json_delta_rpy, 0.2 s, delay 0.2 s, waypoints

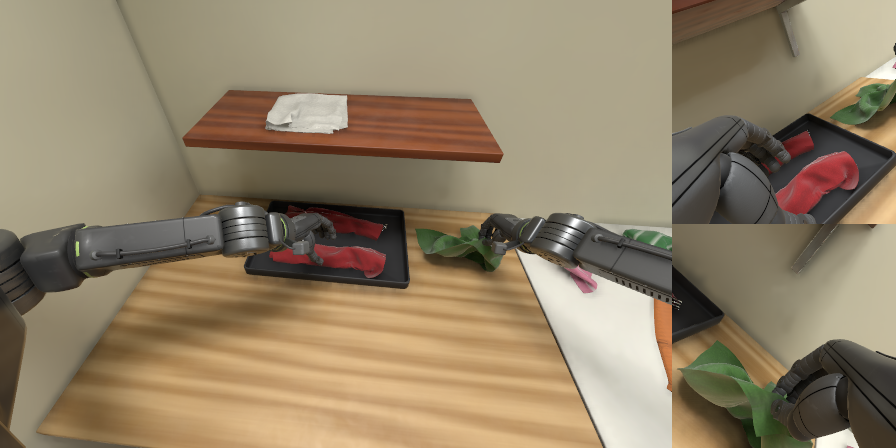R 601 -290 980, 20 6 -98, 98 7 20, 0, tips 14 41 101, 18 51 105, 4 48 104, -10 45 102, -23 47 92. L 515 67 1023, 6 -40 -91, -95 25 -17, 49, tips 13 -8 104, 18 -70 106, 3 -70 105, -10 -71 102, -23 -72 92. Base. Head 6 45. Camera 136 7 1471, 71 7 -70, 10 -100 0

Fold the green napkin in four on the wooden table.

{"right": {"position": {"x": -0.2, "y": -0.1, "z": 0.1}, "rotation": {"roll": -0.2, "pitch": 0.3, "yaw": 0.1}, "thumb": {"thumb_x": 2.6, "thumb_y": 15.8, "thumb_z": -9.5}, "index": {"index_x": -1.1, "index_y": -14.6, "index_z": -5.5}, "middle": {"middle_x": 0.3, "middle_y": -5.4, "middle_z": -2.3}, "ring": {"ring_x": 0.0, "ring_y": -0.1, "ring_z": 0.0}, "little": {"little_x": 0.1, "little_y": 0.9, "little_z": 0.0}}, "left": {"position": {"x": -0.2, "y": 0.0, "z": 0.2}, "rotation": {"roll": -0.1, "pitch": -0.2, "yaw": -0.1}, "thumb": {"thumb_x": 0.1, "thumb_y": 0.2, "thumb_z": 0.0}, "index": {"index_x": 0.0, "index_y": -0.2, "index_z": 0.0}, "middle": {"middle_x": 0.1, "middle_y": 0.1, "middle_z": 0.0}, "ring": {"ring_x": 0.1, "ring_y": 0.1, "ring_z": 0.0}, "little": {"little_x": 0.0, "little_y": 0.7, "little_z": 0.0}}, "base": {"forward": -52.6, "left": 0.0, "turn_left": 0.0}, "head": {"pan": 0.0, "tilt": 0.2}}
